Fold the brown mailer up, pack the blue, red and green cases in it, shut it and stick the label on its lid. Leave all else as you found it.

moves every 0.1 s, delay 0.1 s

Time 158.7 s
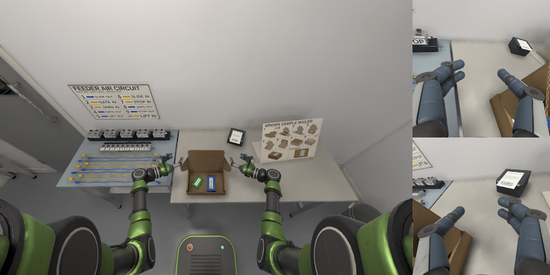C552 R546704368463539584593516533060t500461646i512537647m488538647e557660249 L454704369537540584593484466059t500539645i512462646m488463647e443660250 E500552

R474499499 L523499499
R479499499 L519499499
R487499499 L512499499t500501500
R493500497 L507500498
R496504488 L504504489
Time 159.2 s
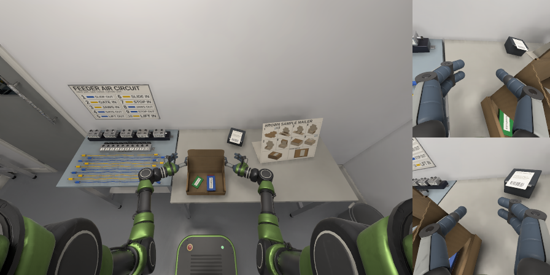C552 R538704369463539584593516533055t500465645i512537647m488538647e556660247 L461704369538540584593484465055t500535645i512462646m488463647e444660248 E500552

R497508478t500494500 L503508479t500506501
R497512470t500492501 L502512470t500508501
R497515467t500490501 L502515467t500509501
R497517468t500489501 L502518467t500510501
R497520469500501499500t500489500 L502520469t500510500
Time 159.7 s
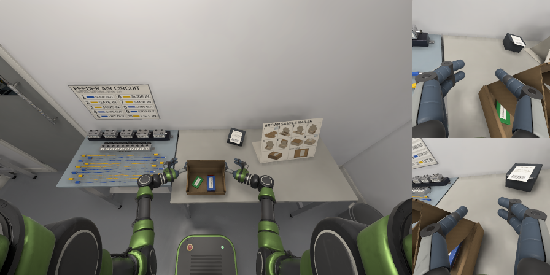C552 R537708359463539584593516534055t500466645i512537647m488538647e554660239 L461708359538539584592484465055t500535645i512462646m488463647e446660241 E500552

R497523472t500488500 L502523471t500511500
R497526474t500488500 L503526474t500511500
R497529477t500487500 L503529476t500511500
R497529480t500487500 L503529480t500512500
R497522486t500486500 L503522486
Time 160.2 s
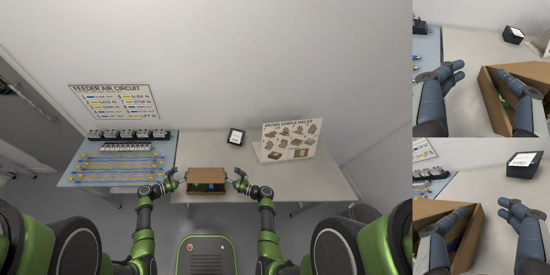C552 R538718349463539585593516533057t500464645i512537647m488538647e552659235 L461718349538539584592484465057t500536645i512462646m488463647e447660236 E500552

L503513492t500513500
Rt500486500
Lt500513500
R497501498t500485501 Lt500514500
hold
R499495502 L501495501
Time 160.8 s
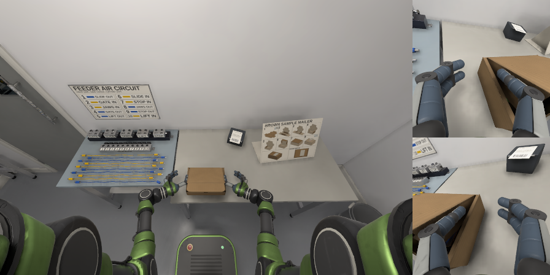C552 R538721347464539585593516533058t500463645i512537647m488538647e552659234 L461721347538539584592484465058t500537645i512462646m488463647e448660236 E500552

R503484508t500484500 L497485507t500514500
R513477512 L487478511t500515500
R526478512 L474479512
R530485508 L470485509t500510500
R523491505t500502500 L477491505t500498500
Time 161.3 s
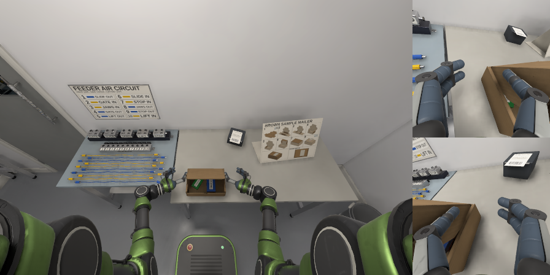C552 R543715350464539585593516533072t500449646i512537647m488538647e552659235 L456715351538539584592484465071t500550645i512462646m488463647e447660237 E500552

Rt500510500 Lt500490500
Rt500512500 L496498500t500489500
R501499499
Lt500496500
R499499497500499498500t500503500i500496500m500496500 L501500501498500500500
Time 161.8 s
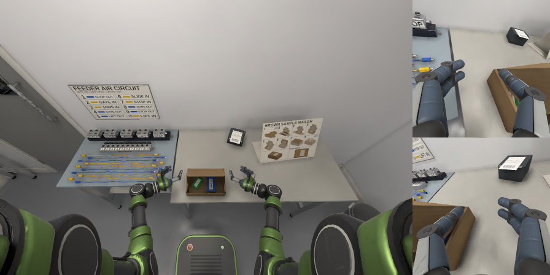C552 R547714351464539585593515533061t500460645i512537647m488538647e552660237 L452714352538540584593484466061t500540645i512462646m488463647e447660239 E500552

R494492490497492490500t500505500m500495500 L506501512488502499500
R487485480493485480500t500505500i500496500m500496500 L512503524477504499500
R483480474489482471500t500503500 L521506533468504500500
R482478472488482467500t500510499i500492499m500492499 L530510536463504502500
R483474473488483464500t500501500i500499500m500499500 L541515534462502504500
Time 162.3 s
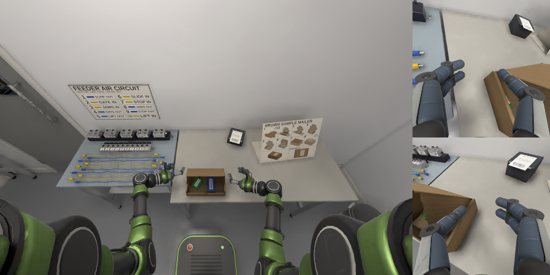C552 R542710345462554575589498546052t500465646i512533647m488533647e551659234 L456716359541559570591475467060t500539645i512462646m488463647e444660246 E500552

R484469474490485463500i500501500m500501500 L550520531463500507500
R484462474493488461500 L558524524467498510500
R482456473497490460500 L562527519471497511500
R479450471502491460500 L561528512476498512500
R474448470508490462500 L556526505481499511500
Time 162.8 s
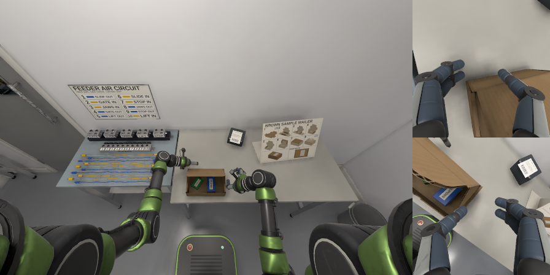C552 R536697334486577562566461564050t500466645i512533647m488533647e554658225 L478726370532589534594473481060t500539645i512462646m488462647e444656269 E500552

R468452471513486465500 L539518492488500508500
R460460474517482468500 L521510483
R450472479519478472500 L507503482
R441482484520475476500
R433490488520473481500
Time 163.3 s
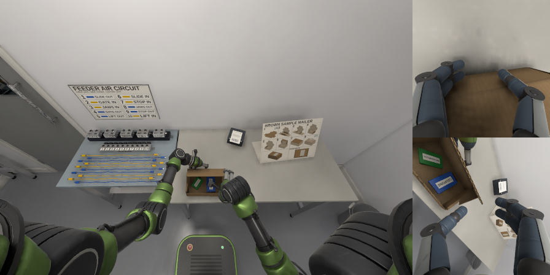C552 R518679324504562578520423560050t500466645i512533647m488533647e569657226 L490732366524595521597479485060t500539645i512462646m488462647e449654277 E500552

R432497493519474486500
R449508502514480491500
R470518512 L500500499
R488524517
R496524518501498500500
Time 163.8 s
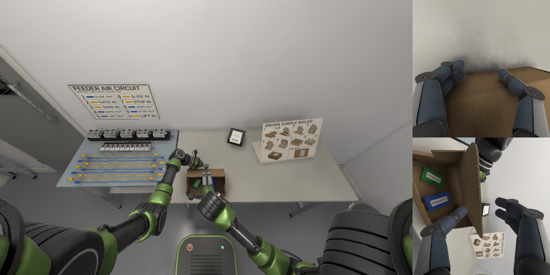C552 R500682326491547588495412547050t500466645i512533647m488533647e570658232 L490733366524595521597479485060t500539645i512462646m488462647e449654276 E500552

R499517512
hold
hold
hold
R500500499
hold
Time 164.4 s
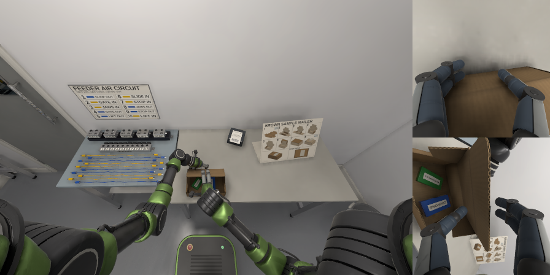C552 R499687329490547588495412547050t500466645i512533647m488533647e568658233 L490733366524595521597479485060t500539645i512462646m488462647e449654276 E500552

R500503496502500500500t500505500i500495500m500495500
R500509489505500500500
R500515483508500501500t500505500i500495500m500495500
R500518480509501501500t500505500i500495500m500495500
R500520479510501501500t500505500i500499500m500495500
R500522480510500501500t500505500m500495500
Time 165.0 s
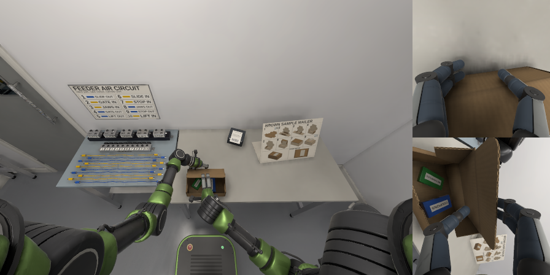C552 R499691325491540591496408539038t500472646i512528647m488527647e575657231 L490733366524595521597479485060t500539645i512462646m488462647e449654276 E500552

R500523481510500501500t500505500i500501500m500495500
R500523482510499502500t500505500m500500499
R500524482510499501500t500505500m500501500
R499524484510499501500t500505500
R499525485510500501500t500505500
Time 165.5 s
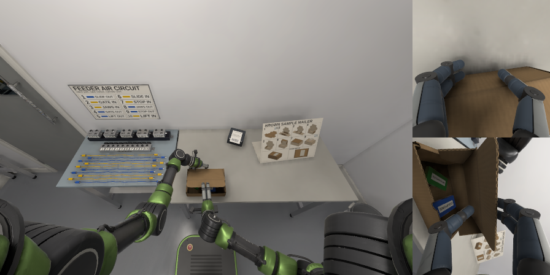C552 R499700318491527596497404527031t500479646i512528647m488526647e580656231 L490733366524595521597479485060t500539645i512462646m488462647e449654276 E500552

R500526486510500501500t500505500
R500526487510500501500t500505500
R500527488510500501500t500505500
R500527490510499501500t500505500
R499528491510499502500t500505500
